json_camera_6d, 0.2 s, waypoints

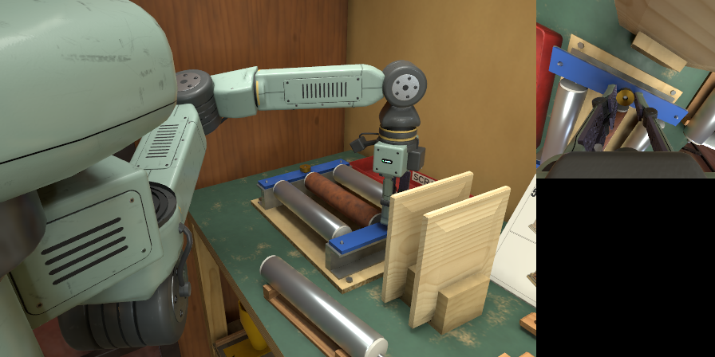R 237 64 733, 6 91 42, -60 37 -71, 28. Base. Camera 477, -6 -90 -42
{"arm": {"position": [0.237, 0.064, 0.733], "rotation": [0.800, 0.208, -0.562, -0.597, 0.368, -0.713], "gripper": 0.028}, "base": [0.000, 0.000, 0.000]}

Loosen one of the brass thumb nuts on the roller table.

{"arm": {"position": [0.237, 0.065, 0.734], "rotation": [0.794, 0.211, -0.569, -0.605, 0.366, -0.707], "gripper": 0.036}, "base": [0.000, 0.000, 0.000]}
